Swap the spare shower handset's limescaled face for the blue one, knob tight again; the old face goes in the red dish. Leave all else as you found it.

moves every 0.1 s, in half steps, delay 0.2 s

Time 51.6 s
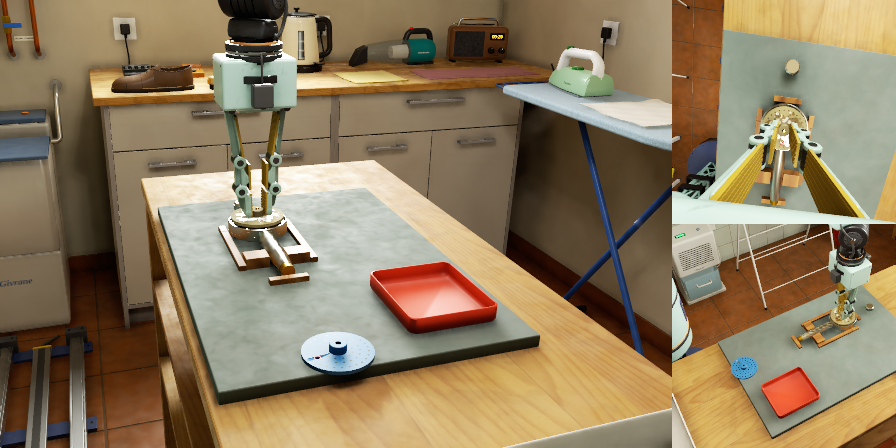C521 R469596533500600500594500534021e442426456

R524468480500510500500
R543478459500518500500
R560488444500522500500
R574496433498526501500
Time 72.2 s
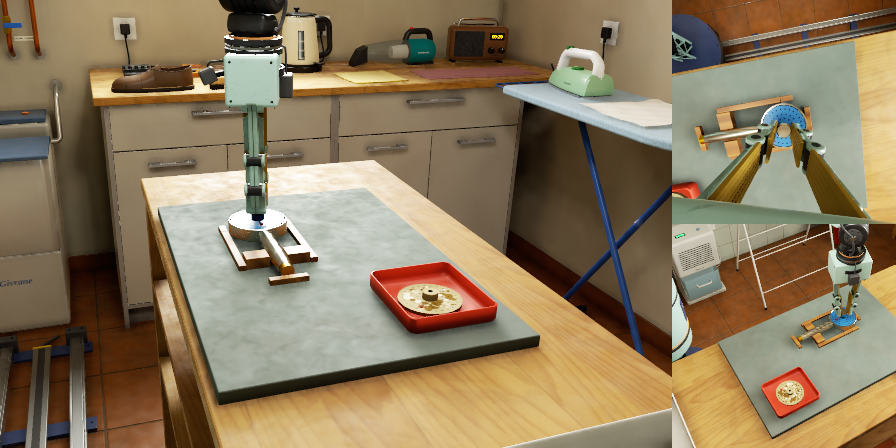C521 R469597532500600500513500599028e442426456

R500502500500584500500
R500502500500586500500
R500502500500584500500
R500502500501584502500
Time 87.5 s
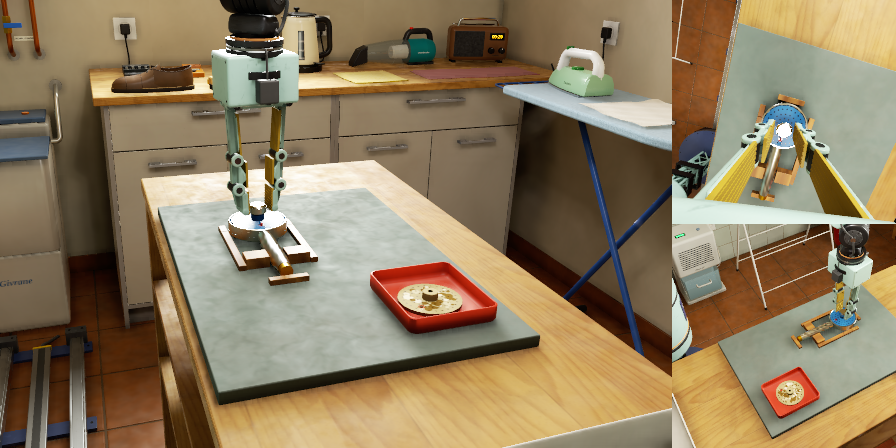C521 R469598532500600500576501565038e442427457

R500500500500416500500
R500500500500416500500
R500500500500416500500
R500500500500416500500
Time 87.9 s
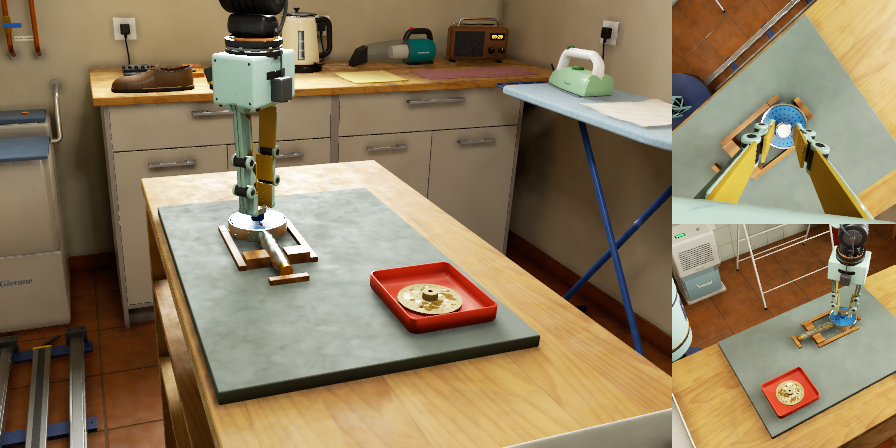C521 R469597533500600500526500597038e442427456

R500500500500428500500
R500500500500460500500
hold
hold
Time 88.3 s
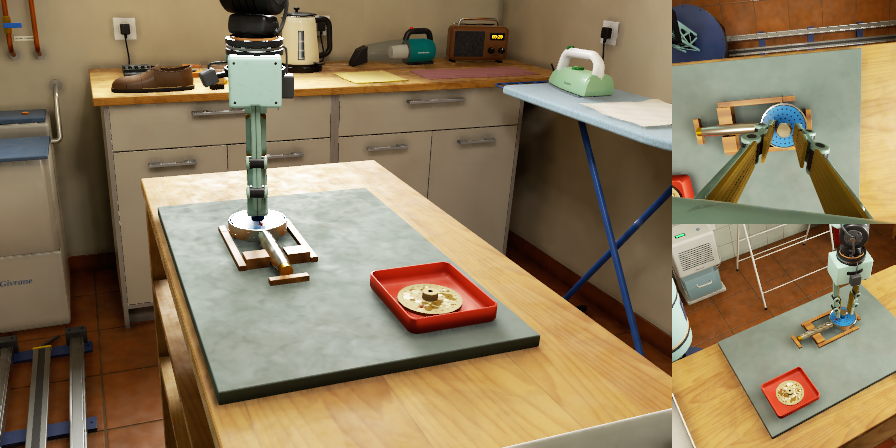C521 R469597532500600500480500598038e442427456

hold
R500500500500500500480
hold
hold
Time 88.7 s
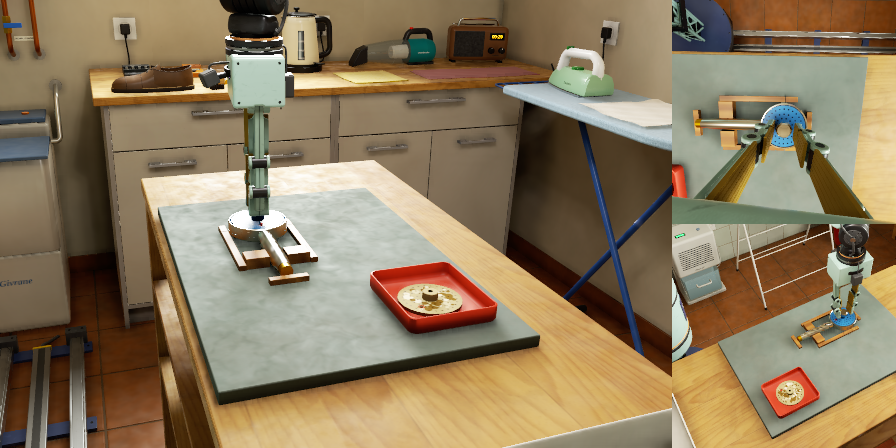C521 R469597532500600500478500598038e442427456

hold
hold
hold
R500500500500514500500
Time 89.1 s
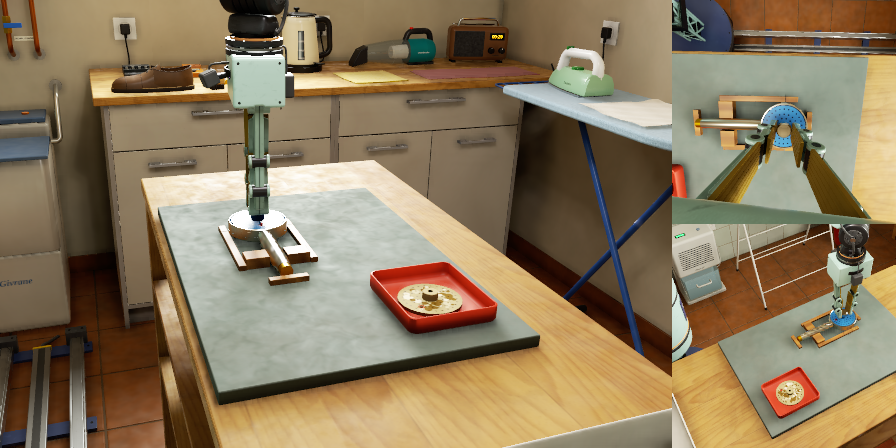C521 R469598532500600500478500598029e442427457

R500500500500544500500
R500500500500570500500
R500500500500582500500
R500500500500584500500
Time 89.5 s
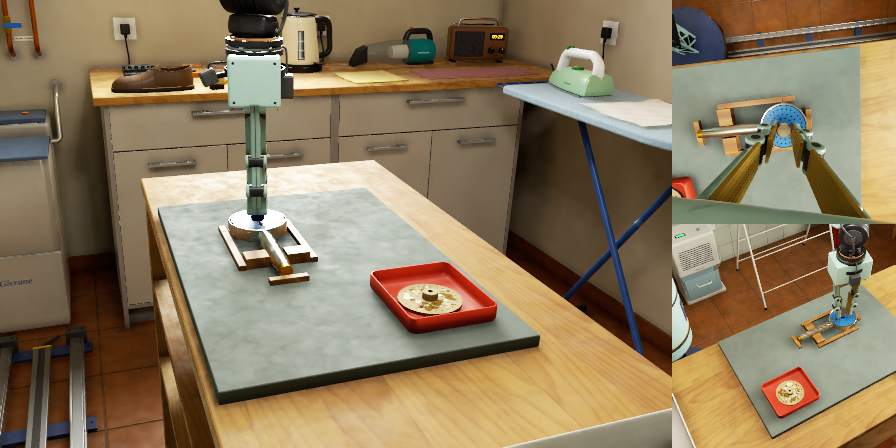C521 R469598532500600500505500600029e442427456

R500500500500584500500
R500500500500584500500
R500500500500584500500
R500500500500584500500
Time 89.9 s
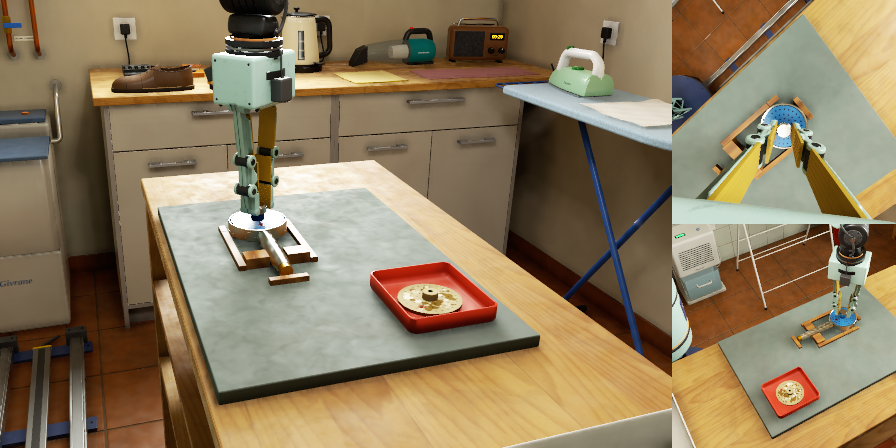C521 R469598532500600500567500574029e442427456

R500500500500584500500
R500500500500584500500
R500500500500584500500
R500500500500584500500
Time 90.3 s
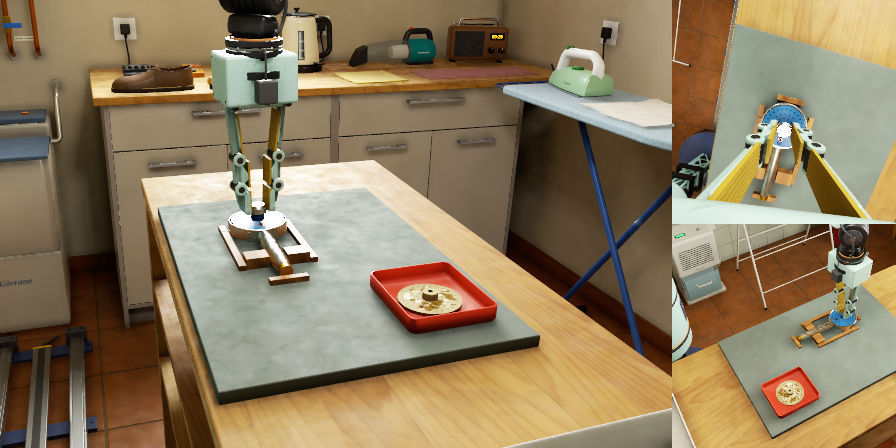C521 R469598532500600500597500523029e442427456

R500500500500584500500
R500500500500584500500
R500500500500584500500
R500500500500584500500
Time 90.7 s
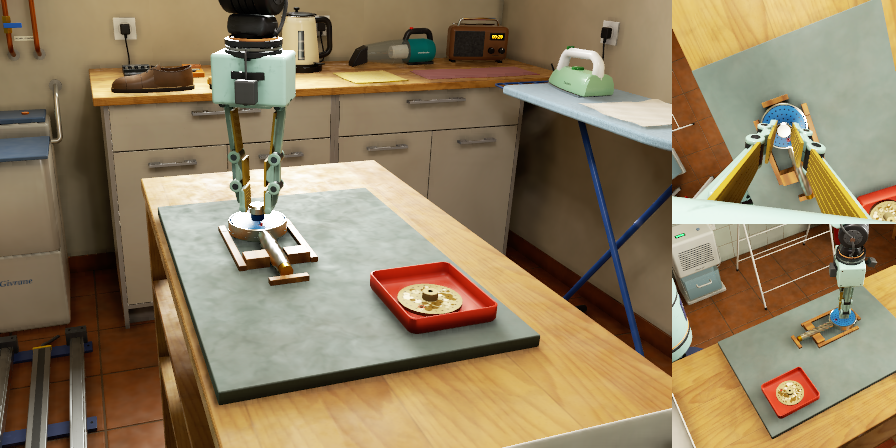C521 R469598532500600500593500464029e442427456

R500500500500584500500
R500500500500584500500
R500500500500584500500
R500500500500584500500
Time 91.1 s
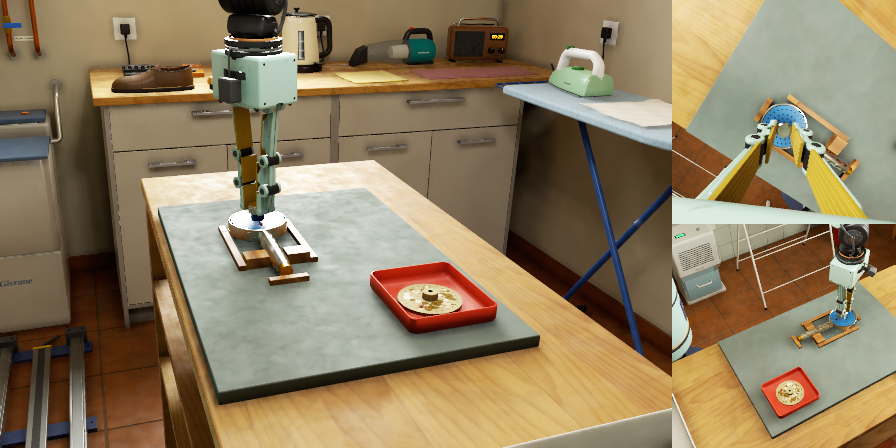C521 R469598532500600500556500417029e442427457

R500500500500584500500
R500500500500584500500
R500500500500584500500
R500500500500584500500
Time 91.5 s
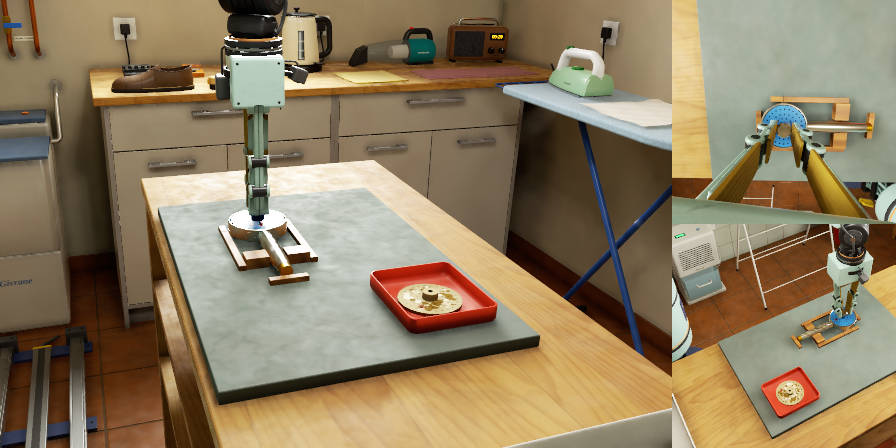C521 R469598532500600500507500400029e442427457

R500500500500584500500
R500500500500584500500
R500500500500584500500
R500500500500584500500
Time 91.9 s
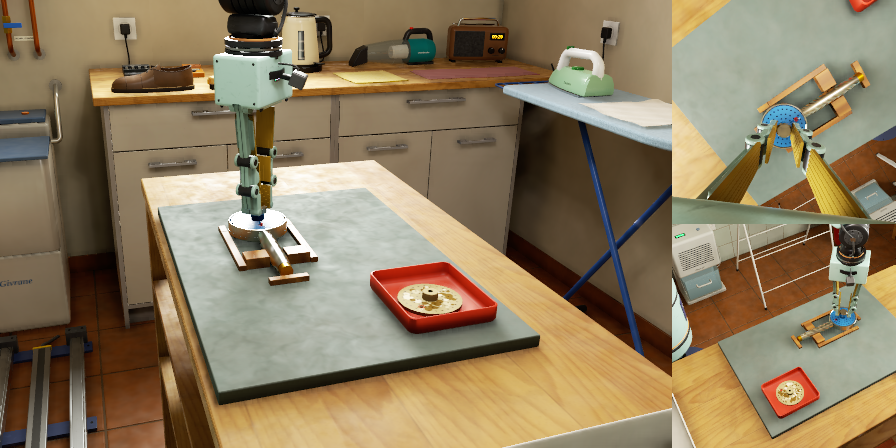C521 R469598532500600500449500414029e442427457

R500500500500584500500
R500500500500584500500
R500500500500584500500
R500500500500584500500
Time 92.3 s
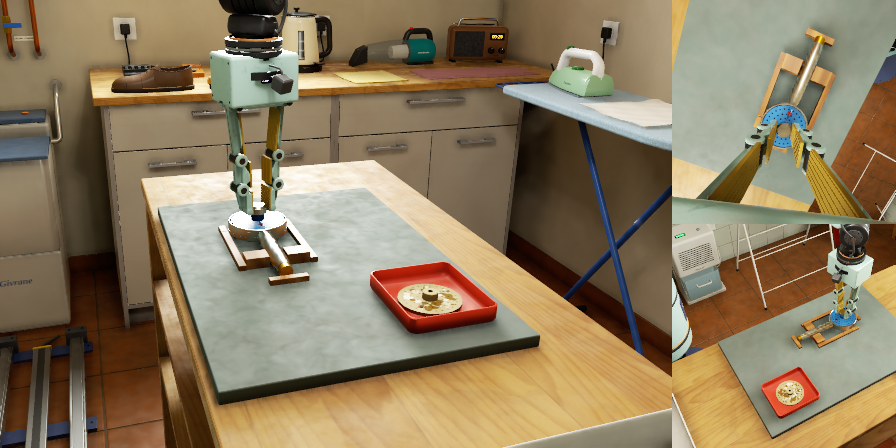C521 R469598532500600500406500465029e442427457

R500500500500584500500
R500500500500560500500
R500500500500528500500
hold
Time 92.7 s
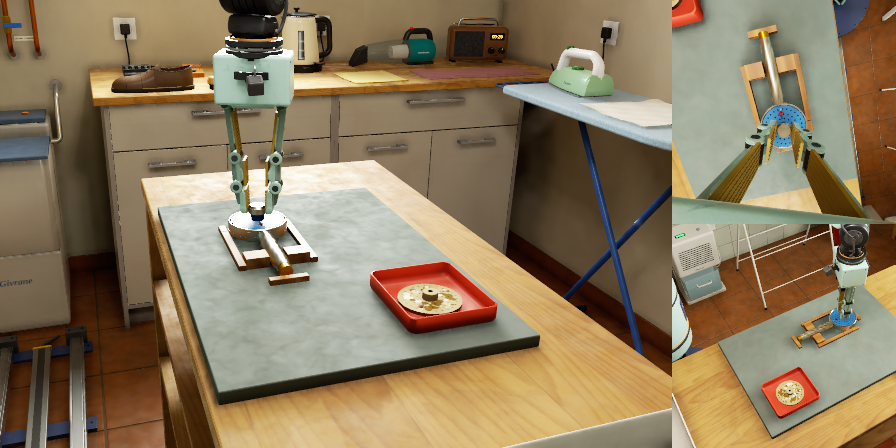C521 R469598532500600500401500512029e442427457

hold
R500500500500500500510
hold
hold
hold
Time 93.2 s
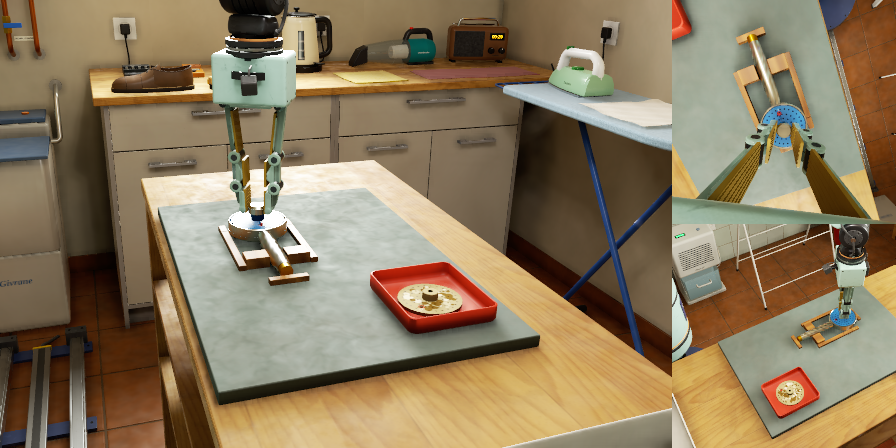C521 R469598532500600500401500515030e442427457

R500500500500498500500
R500500500500476500500
R500500500500444500500
R500500500500420500500
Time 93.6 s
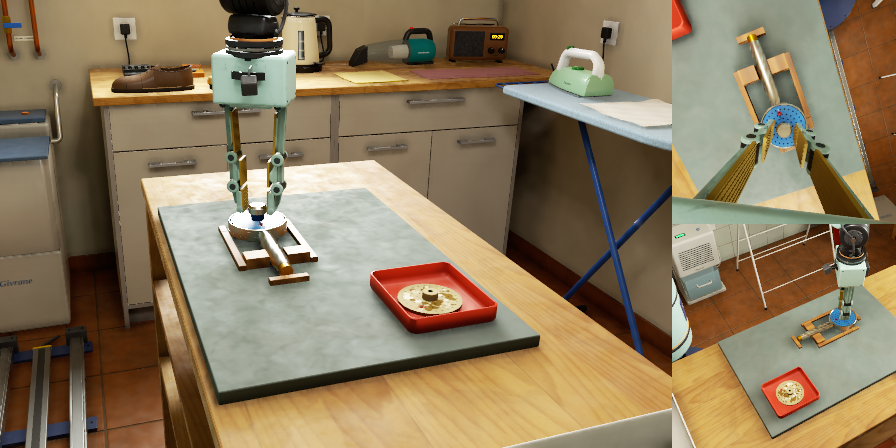C521 R469598532500600500400500509039e442427457

R500500500500414500500
R500500500500416500500
R500500500500416500500
R500500500500416500500
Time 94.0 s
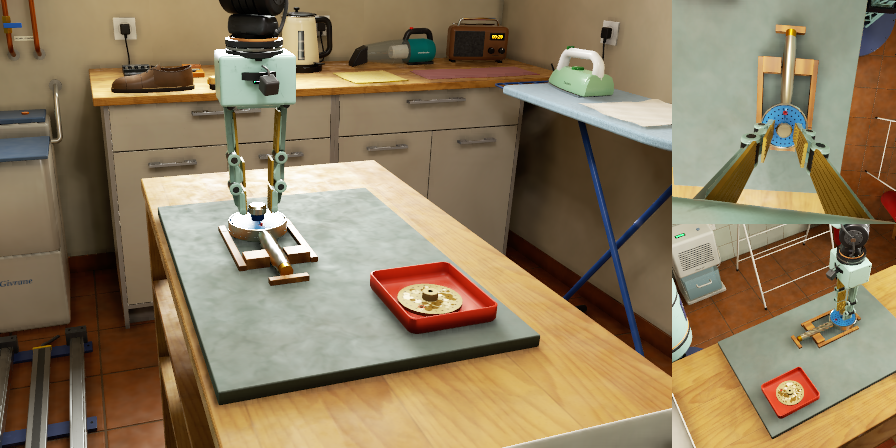C521 R469598532500600500409500459039e442427457

R500500500500416500500
R500500500500416500500
R500500500500416500500
R500500500500416500500
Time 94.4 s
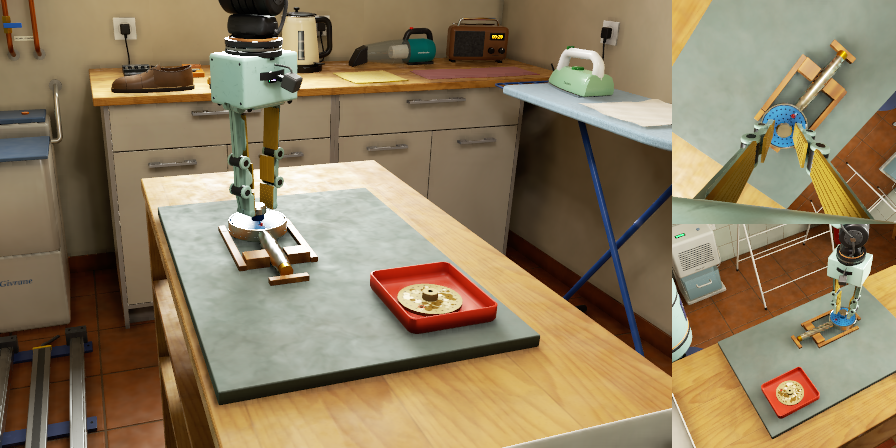C521 R469598532500600500455500411039e442427457

R500500500500416500500
R500500500500416500500
R500500500500416500500
R500500500500416500500
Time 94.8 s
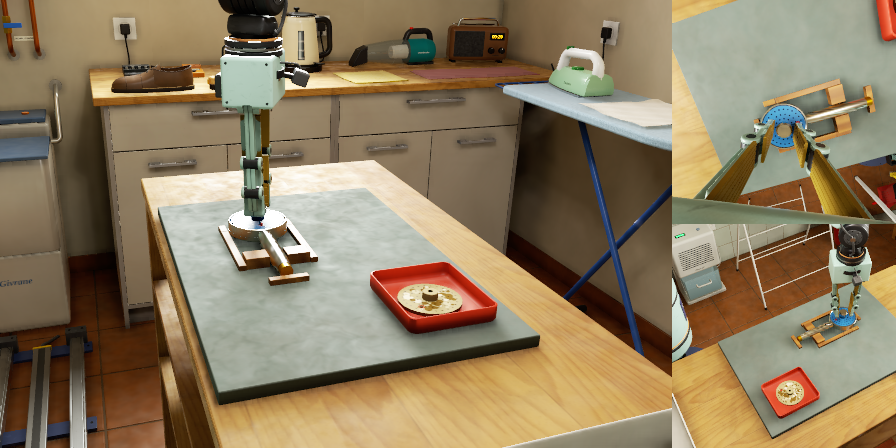C521 R469598533500600500506500400039e442427457

R500500500500416500500
R500500500500416500500
R500500500500416500500
R500500500500416500500
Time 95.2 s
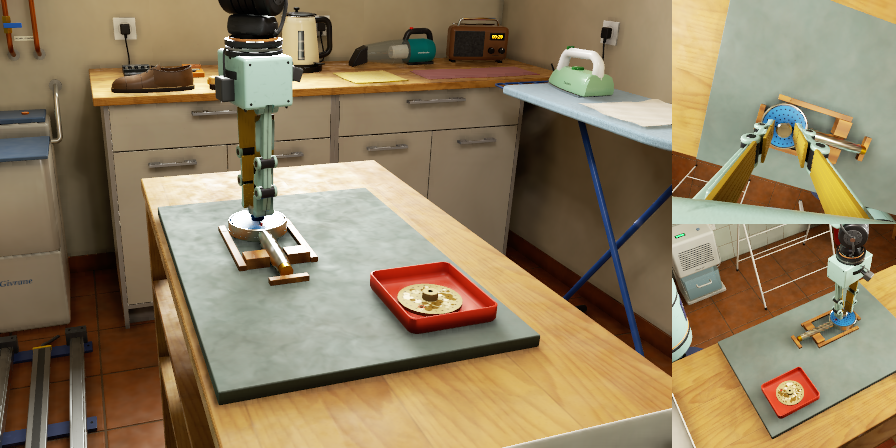C521 R469598532500600500567500426039e442427457

R500500500500416500500
R500500500500416500500
R500500500500416500500
R500500500500418500500
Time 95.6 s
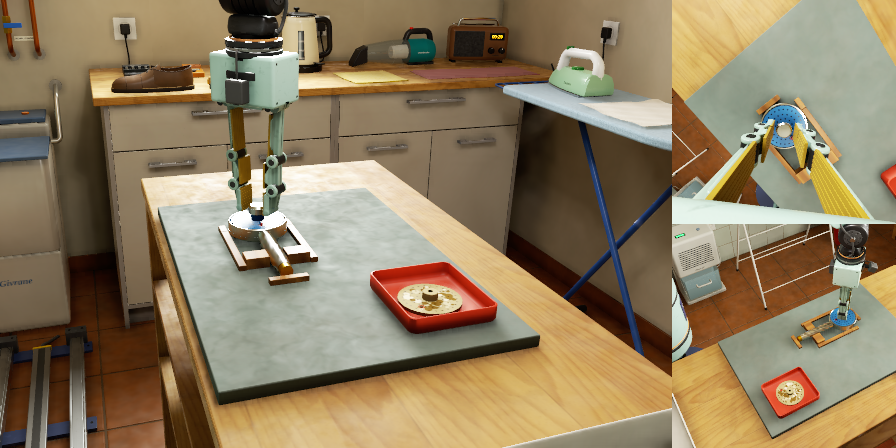C521 R469598532500600500595500470039e442427456

R500500500500418500500
R500500500499416498500
R500500500499416498500
R500500500500416500500
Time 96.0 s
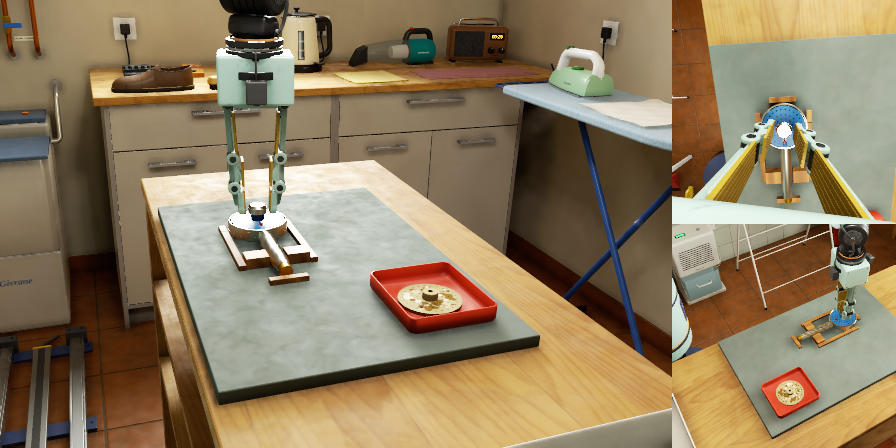C521 R469598532500600500596500529039e442427457

R500500500500416500500
R500500500500416500500
R500500500500416500500
R502500499500416500500
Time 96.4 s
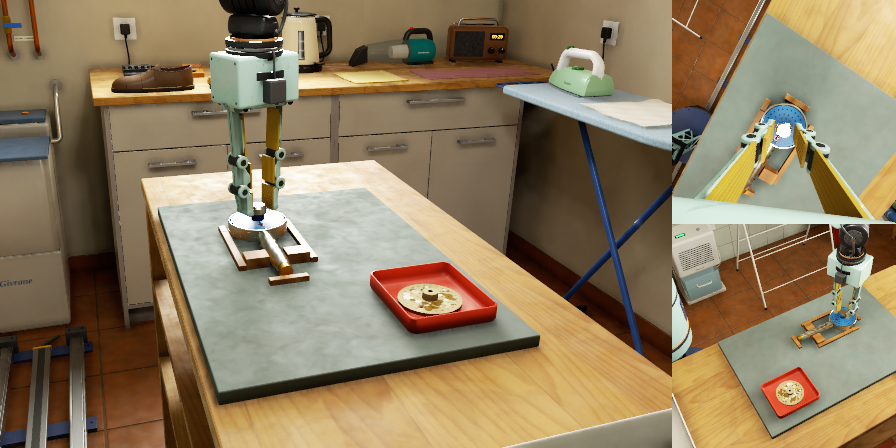C521 R469598532500600500562500578039e442427457

R500500500500416500500
R500498500500416500500
R500500500500424500500
R500500500500452500500
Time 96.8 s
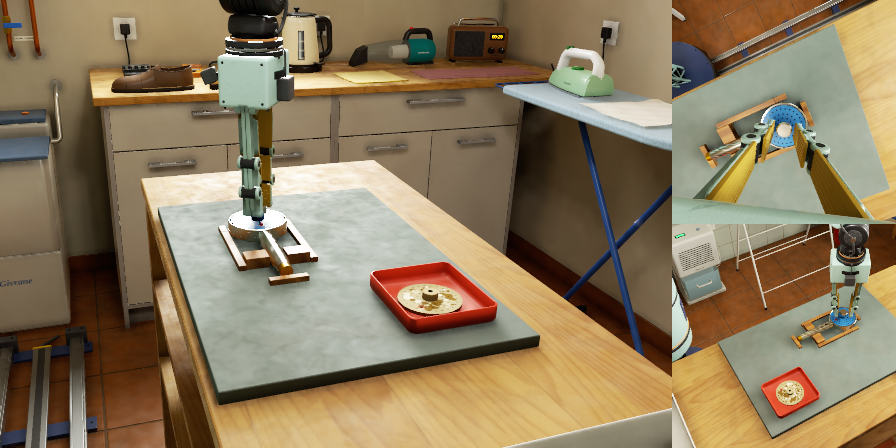C521 R469598532500600500507500600039e442427457

hold
hold
R500500500500502500479
hold
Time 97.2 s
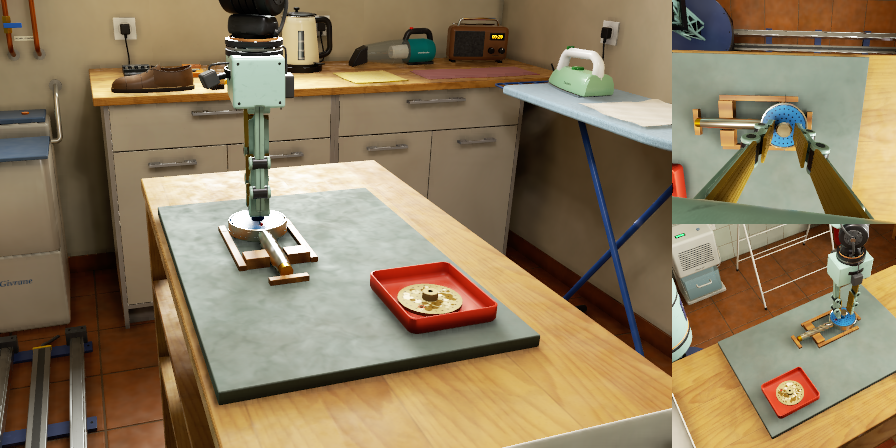C521 R470598533500600500478500598039e442427457

hold
hold
hold
hold
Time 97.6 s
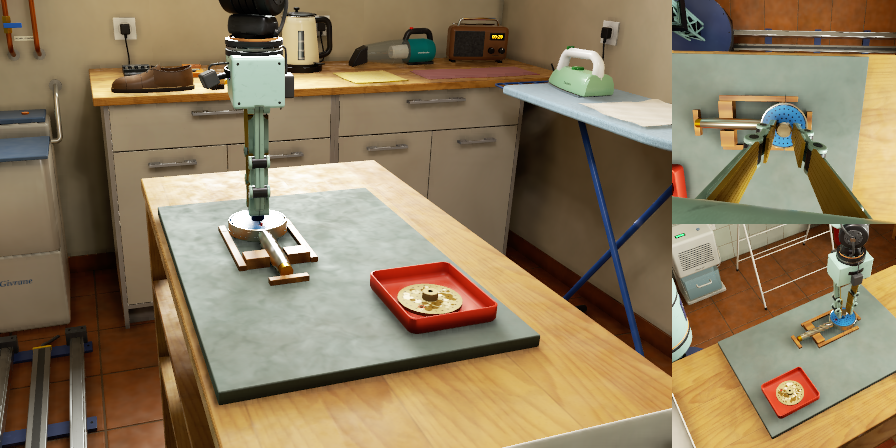C521 R470598533500600500478500598029e442427457

hold
R500500500500520500500
R500500500500554500500
R500500500500578500500
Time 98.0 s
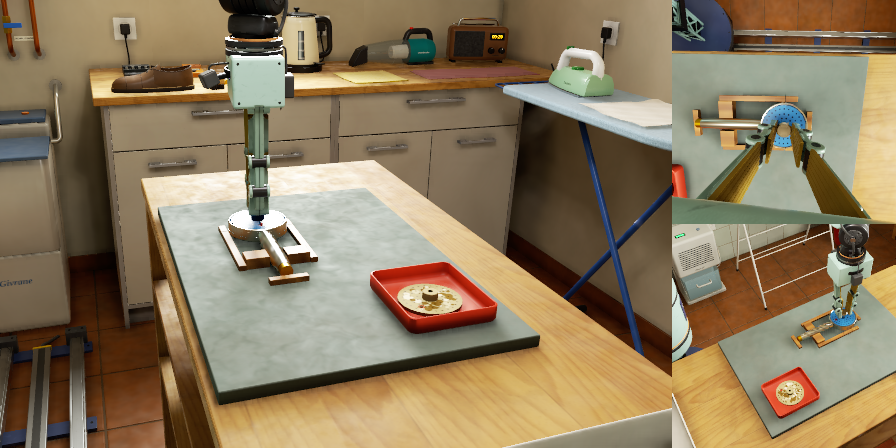C521 R470598533500600500483500598028e442427457

R500500500500584500500
R500500500500584500500
R500500500500584500500
R500500500500584500500
